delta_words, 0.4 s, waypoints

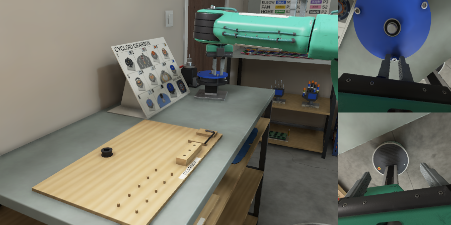R 499 25 1220, -1 100 -1, 62 1 78, 110. L 217 275 1312, 0 100 -1, 100 0 0, 18. Base. Camera 403, 0 33 94, 100 0 0

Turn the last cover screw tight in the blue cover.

R right 0 tipaway 1 L ccw 49 open 5 B500499500
